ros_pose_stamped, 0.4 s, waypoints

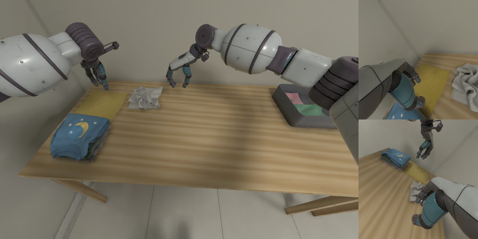R 822 0 983, 0 1 -100, 19 98 1, 36, tips 21 30 153, 30 86 154, 6 87 155. L 790 385 1006, 0 0 -100, -64 -77 0, 44, tips 21 -26 153, 30 -90 155, 6 -91 154. Base. Head 0 49. Camera 213 0 1395, 66 0 -75, 0 -100 0
right_pose: {position: {x: 0.8224, y: 0.0005, z: 0.9825}, orientation: {x: 0.097, y: 0.995, z: 0.003, w: 0.002}}
right_gripper: {position: 0.0362}
right_thumb: {thumb_x: 0.0211, thumb_y: 0.0299, thumb_z: 0.1530}
right_index: {index_x: 0.0300, index_y: 0.0864, index_z: 0.1542}
right_middle: {middle_x: 0.0057, middle_y: 0.0865, middle_z: 0.1545}
left_pose: {position: {x: 0.7904, y: 0.3851, z: 1.0060}, orientation: {x: -0.940, y: 0.342, z: 0.002, w: 0.001}}
left_gripper: {position: 0.0443}
left_thumb: {thumb_x: 0.0211, thumb_y: -0.0257, thumb_z: 0.1529}
left_index: {index_x: 0.0298, index_y: -0.0903, index_z: 0.1547}
left_middle: {middle_x: 0.0056, middle_y: -0.0906, middle_z: 0.1543}
base: {forward: 0.0000, left: 0.0000, turn_left: 0.000}
head: {pan: -0.001, tilt: 0.851}

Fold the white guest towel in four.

right_pose: {position: {x: 0.8219, y: 0.0001, z: 0.9829}, orientation: {x: 0.097, y: 0.995, z: 0.004, w: 0.002}}
right_gripper: {position: 0.0361}
right_thumb: {thumb_x: 0.0214, thumb_y: 0.0301, thumb_z: 0.1533}
right_index: {index_x: 0.0299, index_y: 0.0857, index_z: 0.1545}
right_middle: {middle_x: 0.0058, middle_y: 0.0866, middle_z: 0.1545}
left_pose: {position: {x: 0.7900, y: 0.3848, z: 1.0065}, orientation: {x: -0.940, y: 0.342, z: 0.002, w: 0.001}}
left_gripper: {position: 0.0444}
left_thumb: {thumb_x: 0.0212, thumb_y: -0.0255, thumb_z: 0.1529}
left_middle: {middle_x: 0.0056, middle_y: -0.0905, middle_z: 0.1543}
base: {forward: 0.0034, left: 0.0273, turn_left: 0.000}
